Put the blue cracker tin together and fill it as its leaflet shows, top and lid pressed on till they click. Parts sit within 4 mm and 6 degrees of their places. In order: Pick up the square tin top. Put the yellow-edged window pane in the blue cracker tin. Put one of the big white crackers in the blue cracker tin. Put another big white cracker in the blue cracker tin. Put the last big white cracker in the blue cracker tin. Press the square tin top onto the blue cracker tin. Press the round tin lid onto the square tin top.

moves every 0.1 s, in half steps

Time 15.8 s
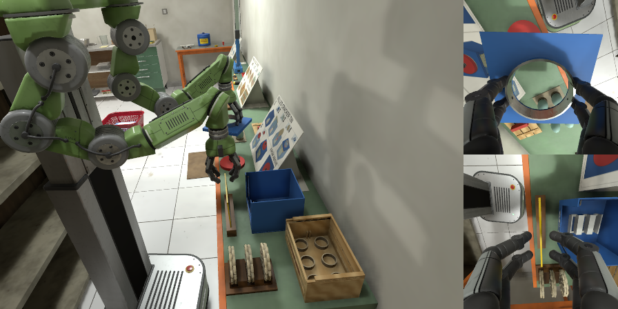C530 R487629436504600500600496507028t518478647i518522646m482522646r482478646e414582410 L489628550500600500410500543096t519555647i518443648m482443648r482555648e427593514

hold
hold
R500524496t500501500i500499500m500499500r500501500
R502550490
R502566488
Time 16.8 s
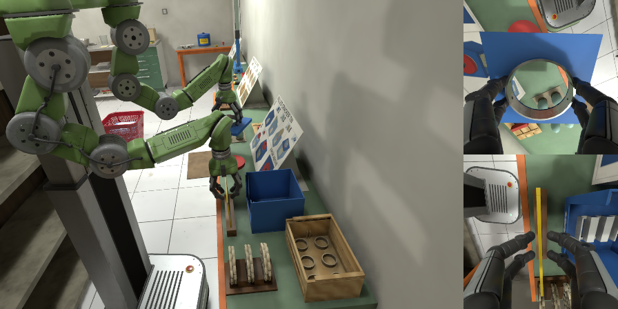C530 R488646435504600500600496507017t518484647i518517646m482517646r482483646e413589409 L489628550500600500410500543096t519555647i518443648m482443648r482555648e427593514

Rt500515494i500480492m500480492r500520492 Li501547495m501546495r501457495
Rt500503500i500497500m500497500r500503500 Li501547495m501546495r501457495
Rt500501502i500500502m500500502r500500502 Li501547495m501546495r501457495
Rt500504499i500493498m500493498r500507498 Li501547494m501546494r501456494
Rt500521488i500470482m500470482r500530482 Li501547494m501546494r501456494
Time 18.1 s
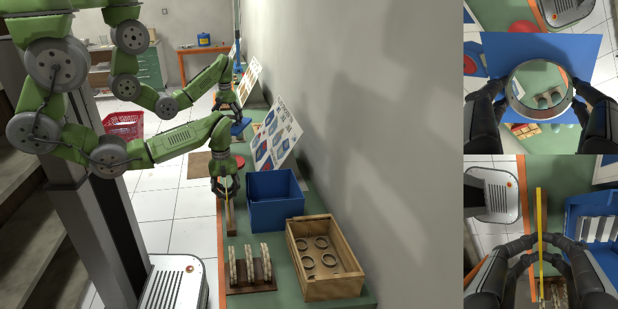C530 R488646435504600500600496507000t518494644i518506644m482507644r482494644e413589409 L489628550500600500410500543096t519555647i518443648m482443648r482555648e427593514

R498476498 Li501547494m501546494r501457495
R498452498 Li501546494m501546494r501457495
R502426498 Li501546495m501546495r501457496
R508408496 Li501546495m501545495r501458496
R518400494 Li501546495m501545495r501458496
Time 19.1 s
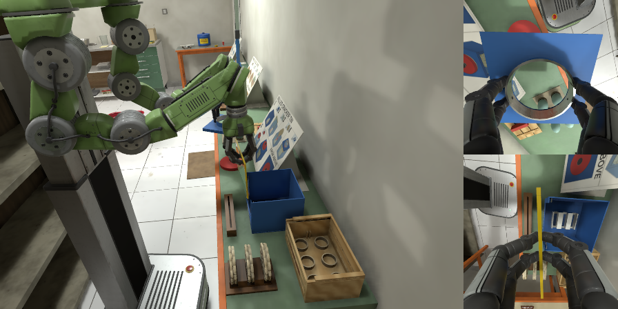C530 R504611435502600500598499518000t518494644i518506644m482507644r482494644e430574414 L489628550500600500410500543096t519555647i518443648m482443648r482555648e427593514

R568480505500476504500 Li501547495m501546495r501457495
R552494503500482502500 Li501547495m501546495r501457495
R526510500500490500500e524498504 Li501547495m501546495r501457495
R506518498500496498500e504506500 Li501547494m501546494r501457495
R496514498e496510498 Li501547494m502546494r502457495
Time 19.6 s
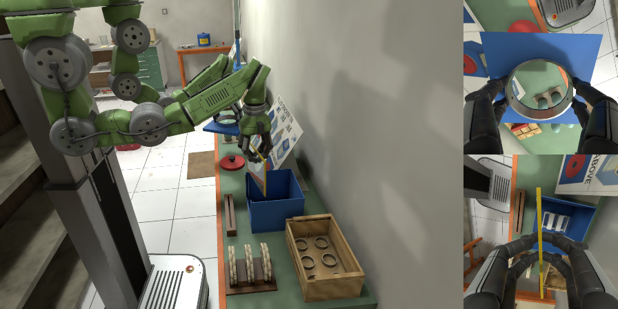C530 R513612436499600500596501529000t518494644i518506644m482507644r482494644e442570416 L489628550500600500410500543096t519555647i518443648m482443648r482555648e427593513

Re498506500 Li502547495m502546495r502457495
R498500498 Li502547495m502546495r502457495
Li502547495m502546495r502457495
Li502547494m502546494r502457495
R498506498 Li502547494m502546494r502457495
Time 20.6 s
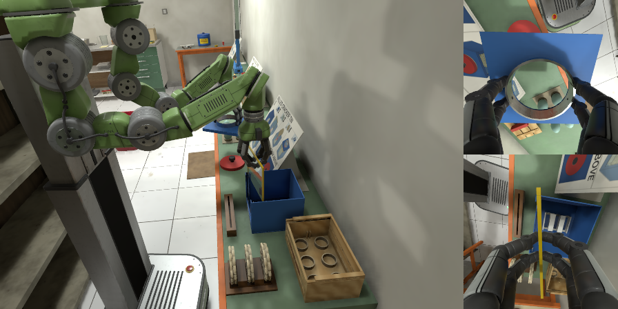C530 R512616436500600500597500523000t518494644i518506644m482507644r482494644e440573416 L489628550500600500410500543096t519555647i518443648m482443648r482555648e427593514

R484498498500520500500 Li502547495m502546495r502457495
R482498498500520500500 Li502547495m502546495r502457495
R482498498500518500500 Li502547495m502546495r502457495
R480500498500516500500 Li502547494m502546494r502457495
R482502498 Li502547494m502546494r502457495
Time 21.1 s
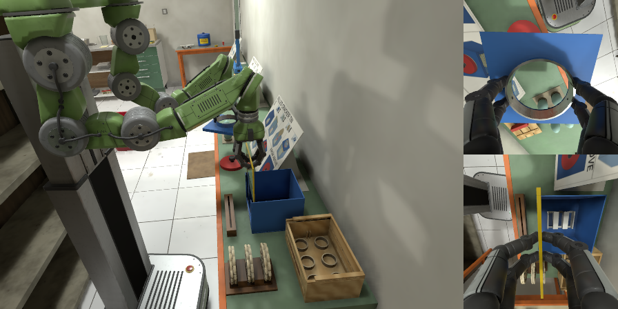C530 R508616435500600500600500507000t518494644i518506644m482507644r482494644e436572415 L489628550500600500410500543096t519555647i518443648m482443648r482555648e427593514

R486504498 Li502547495m502546495r502457495
R492508498 Li502547495m502546495r502457495
R496512498 Li502546495m502546495r502457495
Li502547494m502546494r502457495
Lt499467497i502547494m502546494r502457495
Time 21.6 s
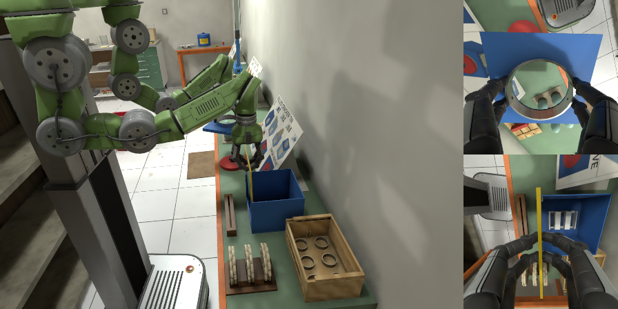C530 R507619435500600500600500507000t518494644i518507644m482506644r482494644e435574414 L489628550500600500410500543096t519555647i518443648m482443648r482555648e427593514

Li502547495m502546495r502457495
R496500498 Li502547495m502546495r502457495
R496502498 Li502546495m502546495r502457495
R498516498 Li502547494m502546494r502457495
R502534498 Li502547494m502546494r502457495
R502552498 Li502547494m502546494r502457495
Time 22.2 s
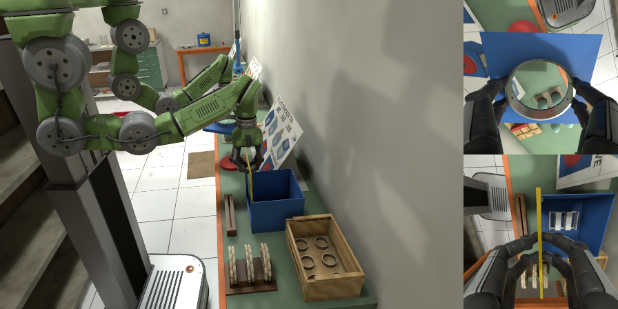C530 R507622435500600500600500507000t518494644i518507644m482506644r482494644e435576414 L489628550500600500410500543096t519555647i518443648m482443648r482555648e427593514

R500562498 Li502547495m502546495r502457495
R498566498 Li502546495m502546495r502457495
R498568496 Li502546495m502546495r502457495
R498564498 Li502547494m502546494r502457495
R498558498 Li502547494m502546494r502457495
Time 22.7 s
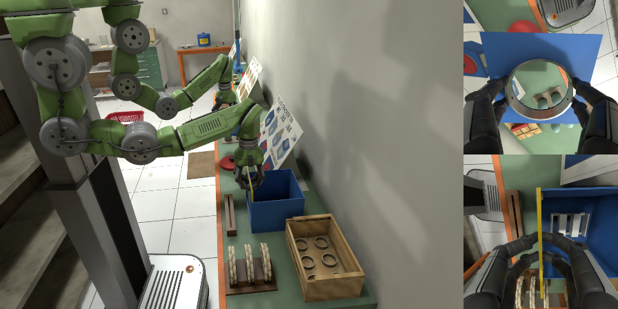C530 R508639435499600500600501507000t518494644i518506644m482506644r482494644e434583414 L489628550500600500410500543096t519555647i518443648m482443648r482555648e427593514

R498542498 Li502547494m502546494r502457495
R498530498 Li502547495m502546495r502457495
R498520500 Li502546495m502546495r502457495
R498518500t500524485i500465476m500466476r500534476 Li502546495m502546495r502458495
R498510498t500509496i500487494m500487494r500513494 Li502547494m502546494r502457495
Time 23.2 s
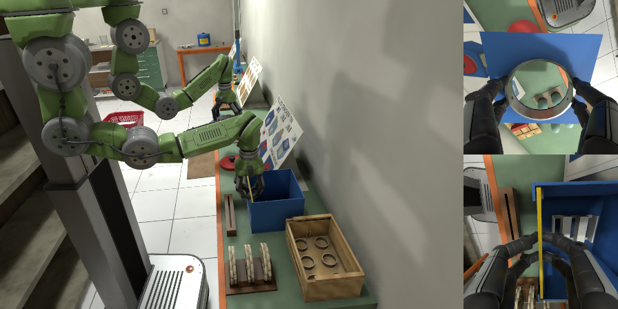C530 R508648435499600500600501507000t518493644i518506644m482506644r482493644e434586414 L489628550500600500410500543096t519555647i518443648m482443648r482555648e427593514

Rt500499500i500500501m500500501r500500501 Li502547494m502546494r502457495
Rt500499500i500501500m500501500r500499500 Li502547494m502546494r502457495
Rt500499500i500501500m500501500r500499500 Li502546495m502546495r502457495
Rt500499499i500502499m500502499r500499499 Li502546495m502546495r502458495
Rt500494500i500506500m500506500r500495500 Li502546495m502546495r502458495
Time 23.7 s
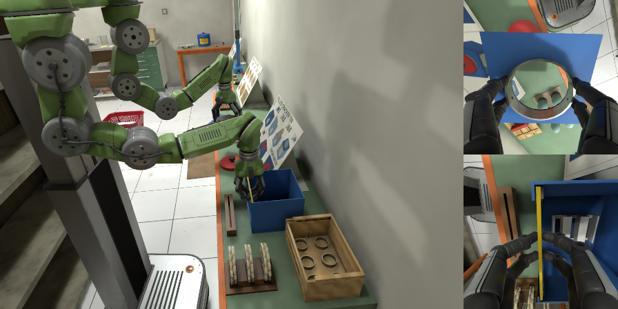C530 R508648435499600500600501507003t518490645i518509645m482509644r482490645e433586414 L489628550500600500410500543096t519555647i518443648m482443648r482555648e427593514

Rt500490501i500510501m500511501r500491501 Li502547494m502546494r502457495
Ri500509502m500509502r500490502 Li502547494m502546494r502457495
Rt500495502m500506502r500493502 Li502547494m502546494r502457495
Rt500498501i500503501r500497501 Li502546495m502546495r502458495
Li502546495m502546495r502458495
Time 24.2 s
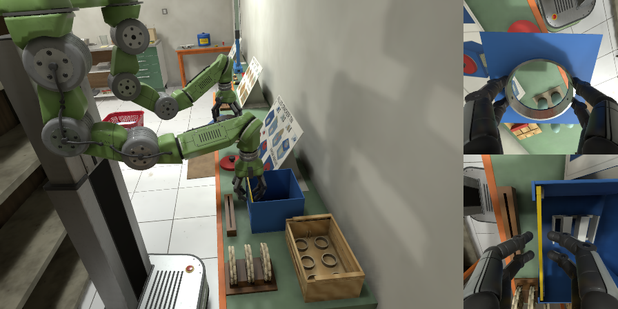C530 R508648435499600500600501507023t518480646i518519646m482519646r482481646e433587414 L489628550500600500410500543096t519555647i518443648m482443648r482555648e427593514

Rm500501500 Li502546495m502546495r502458495
Li502546494m502546494r502458495
Li502547494m502546494r502457495
R496494498 Li502547494m502546494r502457495
R496474498 Li502546495m502546495r502458495
R498450498t500497500i500504500m500503500r500497500 Li502546495m502546495r502458495
R494434486500492500500t500491500i500509500m500509500r500491500e500488496 Li502546495m502546495r502458496
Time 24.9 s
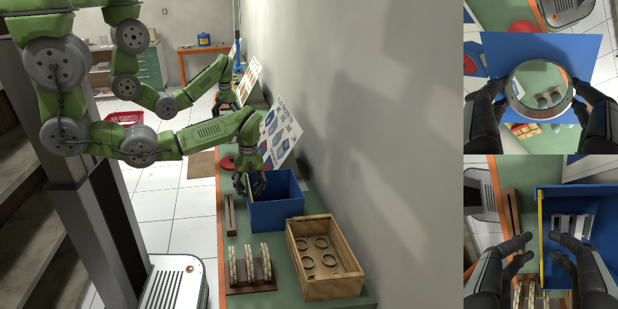C530 R507642435500600500600500508026t518479646i518521646m482521646r482479646e433585414 L489628550500600500410500543096t519555647i518443648m482443648r482555648e427593514

R488436472500480500500t500486500i500514500m500514500r500486500e494490492 Li502546494m502546494r502458495
R481456448500464500500t500483500i500517500m500517500r500482500 Li502547494m502546494r502457495
R475478428498450500500t500482500i500519500m500518500r500481500 Li502547495m502546495r502457495
R471492418498442502500t500482500i500519500m500519500r500481500 Li502546495m502546495r502458495
R473492416498440502500t500482500i500519500m500519500r500481500 Li502546495m502546495r502458495
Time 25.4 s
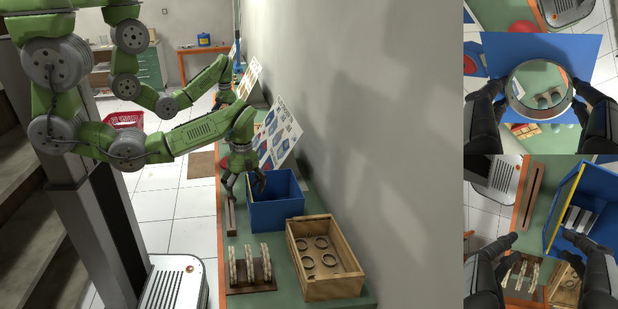C530 R502634420500600500589500545077t518453647i518546647m482546647r482454647e428585410 L489628550500600500410500543096t519555647i518443648m482443648r482555648e427593514

R473492416500440500500t500482500i500519500m500519500r500481500 Li502547494m502546494r502457495
R473494418500440500500t500486500i500516500m500516500r500484500 Li502547494m502546494r502457495
R473498418498440500500 Li502547494m502546494r502457495
R473502418498440500500 Li502546495m502546495r502458495
R473506418498440500500 Li502546495m502546495r502458495
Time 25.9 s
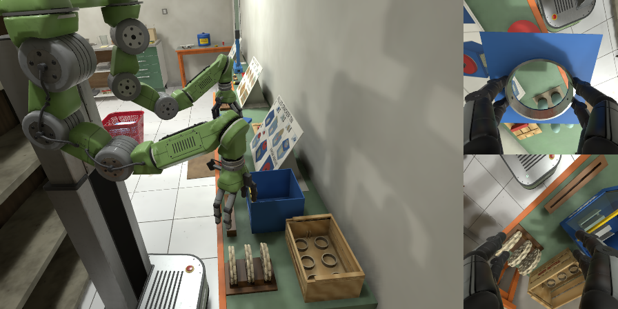C530 R496633399501600501554499584112t518436647i518564647m482564647r482436647e421588405 L489628550500600500410500543096t519555647i518443648m482443648r482555648e427593514

R473506418498440500500t500499500 Li502546495m502546495r502458495
R473506418498440500500e494522488 Li502546494m502546494r502458495
R473506420498442500500e496522488 Li502546494m502546494r502458495
R473504422498444500500 Li502546494m502546494r502458495
R475504430498450500500 Li502546495m502546495r502458495
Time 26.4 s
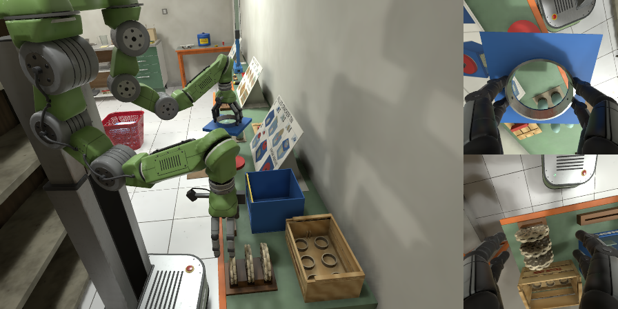C530 R490635380501600501510499600113t518435647i518564647m482564647r482435647e419593402 L489628550500600500410500543096t519555647i518443648m482443648r482555648e427593514

R483514454498466500500 Li502546495m502546495r502458495
R490522476498482500500 Li502546495m502545495r502458496
R496516492 Li502546494m502546494r502458495
R498506498498498500500 Li502546494m502546494r502458495
Li502547495m502546495r502458495
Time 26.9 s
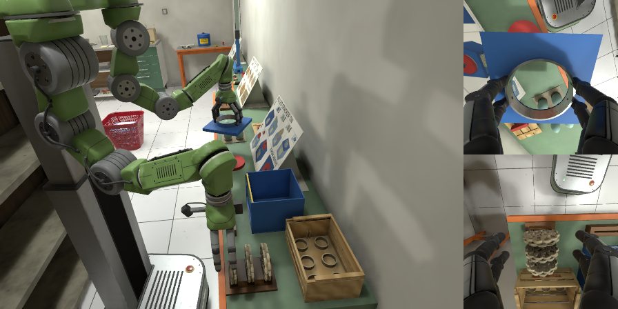C530 R488638373500600500493500600113t518435647i518564647m482564647r482435647e419596401 L489628550500600500410500543096t519555647i518443648m482443648r482555648e427593514

Li502546495m502546495r502458495
Li502546495m502546495r502458496
Li502546494m502546494r502458495
R498508500 Li502546494m502546494r502458495
R498528500 Li502547495m502546495r502457495
R498546500 Li502546495m502546495r502458495
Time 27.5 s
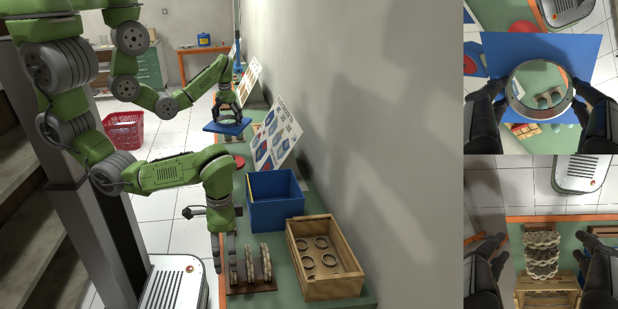C530 R488642373500600500493500600113t518435647i518564647m482564647r482435647e418597401 L489628550500600500410500543096t519555647i518443648m482443648r482555648e427593514

R498560500 Li502546495m502546495r502458495
R498558500t500502500i500499500m500499500r500501500 Li502546494m502546494r502458495
R498552500t500506501i500492502m500493502r500507502 Li502546494m502546494r502458495
R498542500t500502500i500498500m500499500r500501500 Li502546494m502546494r502458495
R498534500t500502501i500496501m500497501r500503501 Li502546495m502546495r502458495
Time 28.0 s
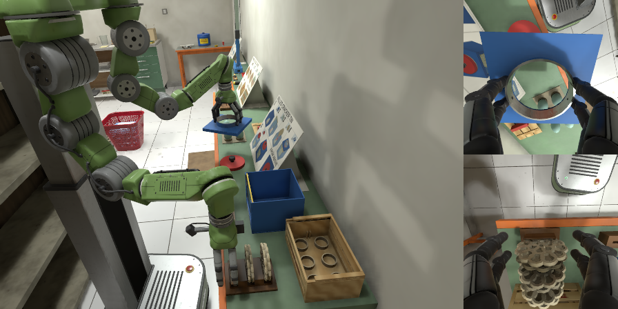C530 R488655373500600500493500600106t518439647i518560648m482561648r482439648e417602401 L489628550500600500410500543096t519555647i518443648m482443648r482555648e427593514

R496524500t500506501i500491501m500491501r500509501 Li502546495m502546495r502458496
Rt500499500i500500499m500501500r500499500 Li502546495m502545495r502458496
Rt500503500i500494500m500494500r500506500 Li502546495m502546495r502458495
Rt500496498i500506498m500505498r500495498 Li502547495m502546495r502458495
Rt500503499i500498499m500500498r500500498 Li502547494m502546494r502457495
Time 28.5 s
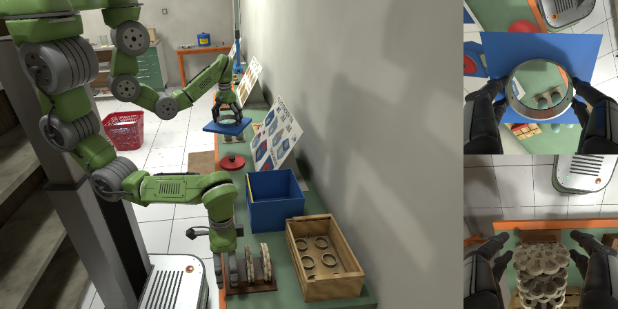C530 R488657373500600500493500600101t518440647i518557647m482558647r482442648e416602402 L489628550500600500410500543096t519555647i518443648m482443648r482555648e427593514

Rt500504499m500499499r500501499 Li502547494m502546494r502458495
Rm500496500 Li502547494m502546494r502458495
Rt500502500i500498500m500497500 Li502546495m502546495r502458495
Rt500505501i500491501m500492501r500509501 Li502546495m502546495r502458495
Rt500510501i500485501m500485501r500516501 Li502546495m502546495r502458496
Rt500512501i500482501m500481501r500519501 Li502546494m502546494r502458495
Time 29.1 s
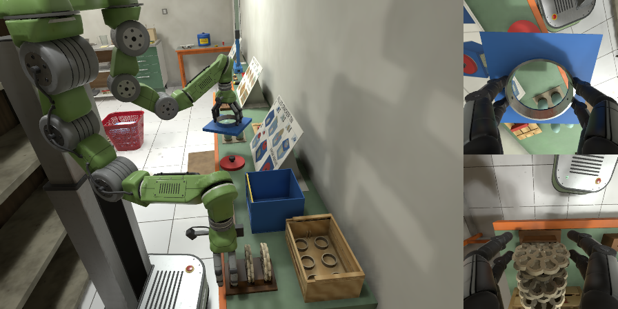C530 R488657373500600500493500600084t518449647i518548647m482555647r482444647e416602402 L489628550500600500410500543096t519555647i518443648m482443648r482555648e427593514

Rt500496499i500506499m500499499r500501499 Li502546494m502546494r502458495
Rt500492499i500512499 Li502547495m502546495r502458495
Li502546495m502546495r502458495
Rm500498500r500502500 Li502546494m502546494r502458495
Li502546494m502546494r502458495
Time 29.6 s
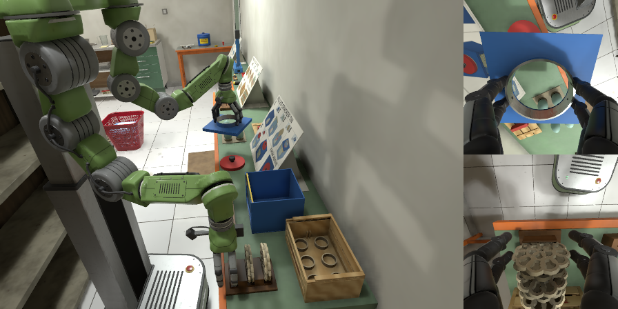C530 R488657373500600500493500600093t518446647i518554647m482556646r482444646e416602402 L489628550500600500410500543096t519555647i518443648m482443648r482555648e427593514

Rm500497501r500503501 Li502546494m502546494r502458495
R498486500 L500498486500506500500i502546495m502546495r502458495
R498462500 L505498462500520500500i502546495m502545495r502458496
R500432502m500496501r500504501e504490498 L511498434500534500500i502546495m502545495r502458496e484486478
R502410506e510494498 L517502410500546500500i502546495m502546495r502458495e480480474
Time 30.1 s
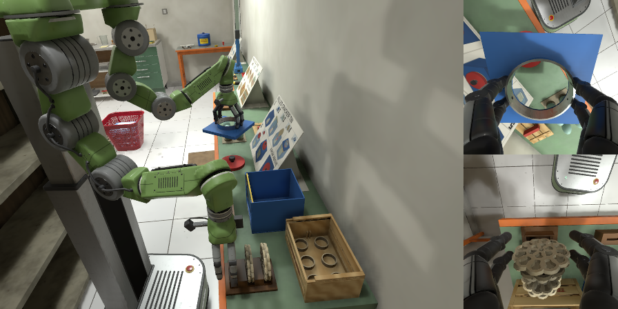C530 R488648374501600500493500600093t518445647i518554647m482556647r482444647e416601402 L491628541499600500418499557096t519555647i518443648m482443648r482555648e425592511

R512400518e514498496 L520506396500552498500i502546495m502546495r502458495e480478476
R521404534m500495500r500504500e522498494 L520510392498556498500i502547494m502546494r502458495e484486478
R533420555r500505500 L520510394498556498500i502547494m502546494r502458495
R547438571 L516514394498556500500i502546494m502546494r502458495
R553458585 L510516394498548500500i502546495m502546495r502458495
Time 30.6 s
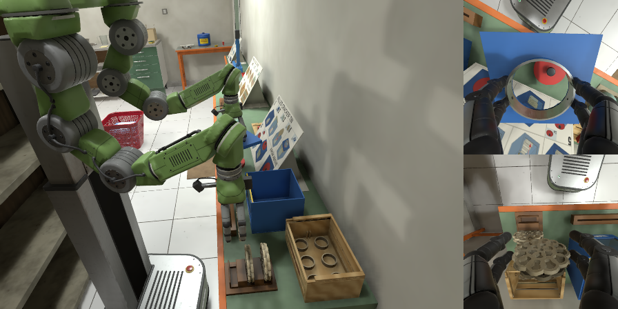C530 R496628386501600499493501600093t518445647i518554647m482556646r482444646e425595401 L495631513499600501455499589096t519555647i518443648m482443648r482555648e422590506

R559472587m500495501 L500516394498538498500i502546495m502546495r502458495
R563480585r500505501 L484516398498524498500i502546495m502546495r502458496
R565482583m500494501 L462514405i502546494m502546494r502458495
R565482585r500506501 L441508423i502546494m502546494r502458495
R565482585 L425502447i502546495m502546495r502458495
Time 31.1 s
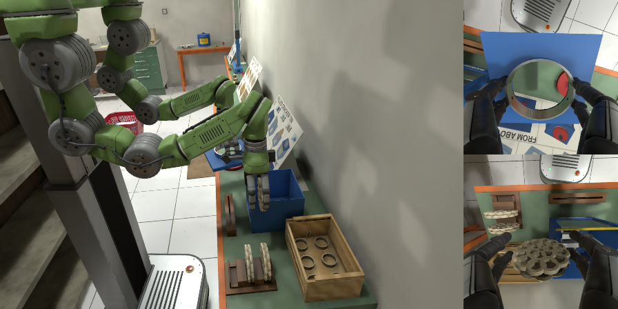C530 R513623408500600499493501600093t518445647i518554647m482556647r482444647e439588406 L487635490501600500468500595096t519555647i518443648m482443648r482555648e416593504

R565482587 L424498469i502546495m502546495r502458495
R565486589 L436496487i502546495m502546495r502458496
R563490589m500493500 L458496497i502546494m502546494r502458495
R563492585r500507500 Li502546494m502546494r502458495
R555492575 Li502546495m502546495r502458495
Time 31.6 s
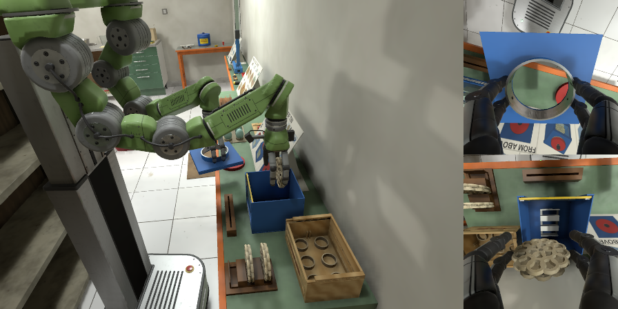C530 R529621430499600499493501600093t518445647i518554647m482555646r482444647e455580415 L476635487501600500468500595096t519555647i518443648m482443648r482555648e404593507

R545494561m500493501 Li502546495m502546495r502458495
R527504538 Li502546495m502546495r502458496
R510514516r500507501 Li502546494m502546494r502458495
R500518502m500492501 Li502546494m502546494r502458495
Rr500507501 L496496498i502546495m502546495r502458495
